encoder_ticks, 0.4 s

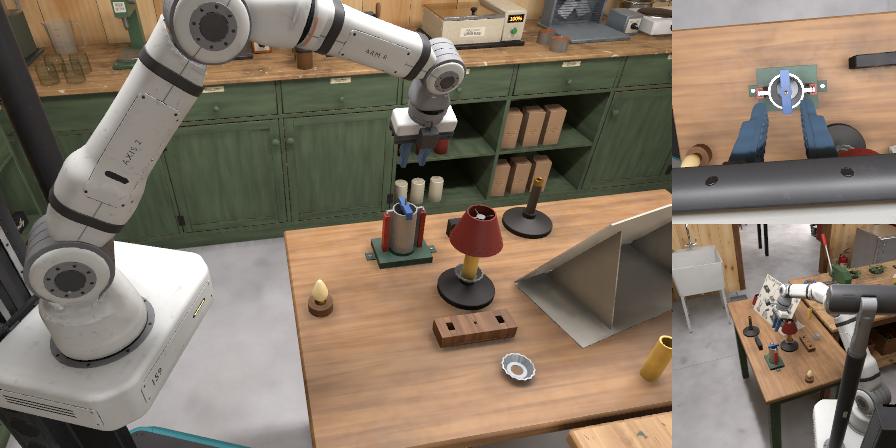R joints -35 34 79 21 65 -87, 528 415 260, -14 30 -94, 92 40 -1, 28. Torso joints 560. Base. Camera 571 -443 735, -18 78 -60, 98 22 -1
1651,2432,2952,2288,2786,1057,28,560,0,0,2048

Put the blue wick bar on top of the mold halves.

done
